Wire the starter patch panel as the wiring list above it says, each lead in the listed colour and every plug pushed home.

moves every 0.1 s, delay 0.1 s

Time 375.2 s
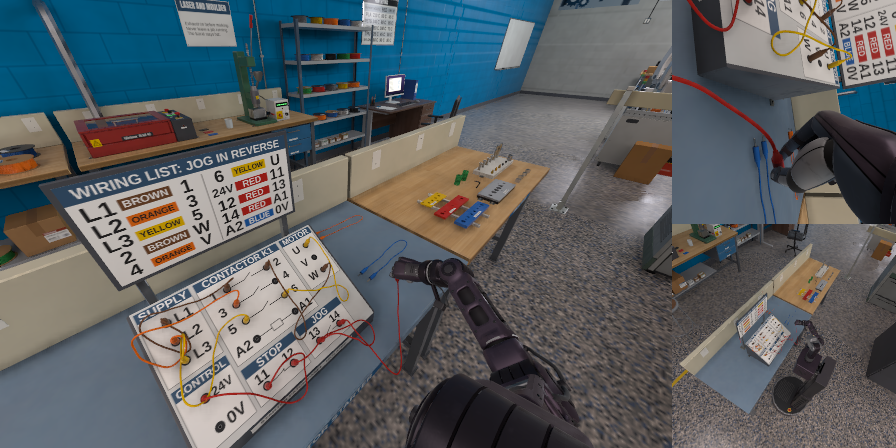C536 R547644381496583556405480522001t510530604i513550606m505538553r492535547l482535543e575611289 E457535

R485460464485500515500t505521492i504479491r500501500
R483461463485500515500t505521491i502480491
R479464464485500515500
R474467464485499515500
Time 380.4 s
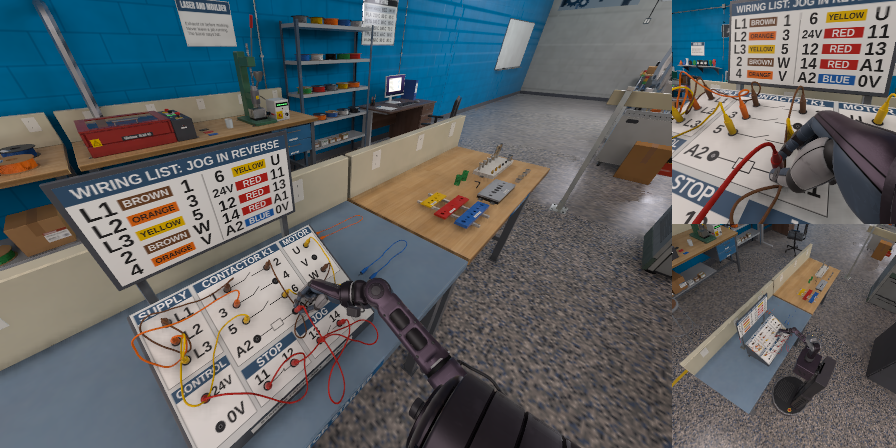C536 R478634345429566475437456564002t511529605i514549605m505538552r492536547l482535542e559623287 E457535

R496504501t503512496i502489496m500500501
R497505501t503515495i502487495
R497505502t502517494i502485494
R496505502t502519493i502483493
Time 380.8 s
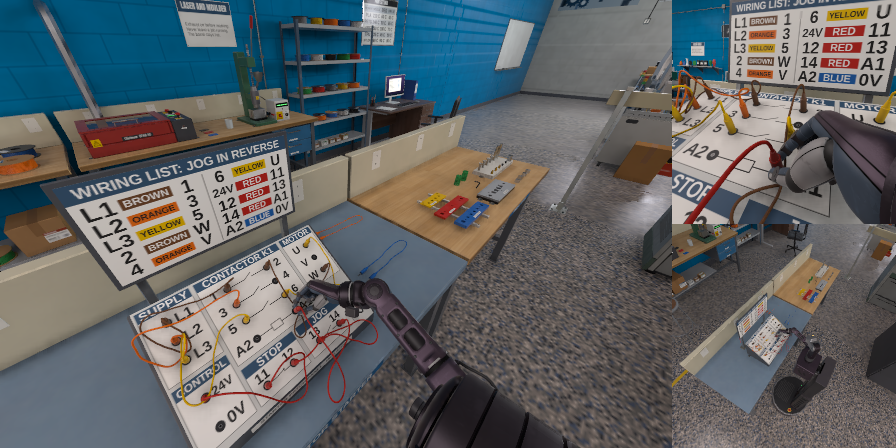C536 R477635346429566475437456564002t512529605i514549605m505538553r492536547l482535542e557624287 E457535

R496505502t503521492i503481492
Rt503522491i503480491
hold
hold
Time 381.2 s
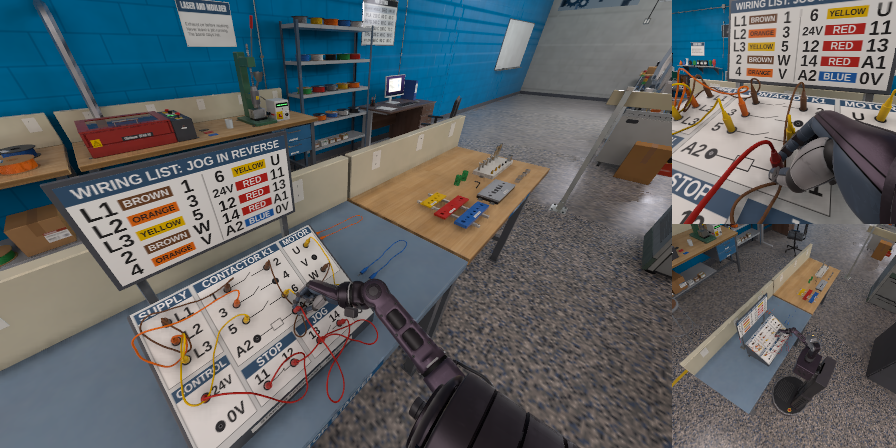C536 R476635346429566476437456564001t512529604i514549605m505538553r492536547l482535542e557624288 E457535

Rt503522491
R499501500t503520492i502482492l500500501
R499500499t502510496i500491496m500499504r500500502
R499500499t501495500i499505500m500499507r500497505l501497504
